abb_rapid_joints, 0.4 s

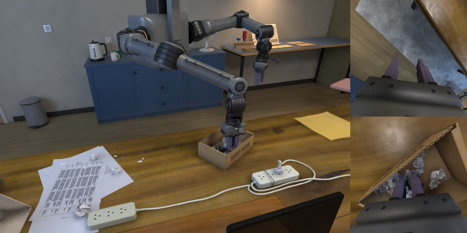R joints 89 11 -119 64 -63 11 -6, 577 -117 44, 0 0 -100, -47 -88 0, 18. L joints 121 74 -129 113 -79 4 -47, 400 433 178, 0 0 -100, 11 -99 0, 45. Torso joints 390. Base. Camera 1016 -847 624, -66 60 -45, 69 73 -4
T_ROB_R: MoveAbsJ [88.8,11.3,-119.1,64.4,-62.7,11.0,-6.1], vmax, fine, tool0;
T_ROB_R: g_MoveTo 18.4;
T_ROB_L: MoveAbsJ [121.3,73.7,-129.2,112.6,-78.5,4.5,-47.3], vmax, fine, tool0;
T_ROB_L: g_MoveTo 45.3;
Set_torso [390.3];
Set_base [0.0,0.0,0.0];

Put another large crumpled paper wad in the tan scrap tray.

T_ROB_R: MoveAbsJ [89.1,11.6,-119.0,65.0,-62.9,10.9,-6.0], vmax, fine, tool0;
T_ROB_R: g_MoveTo 58.4;
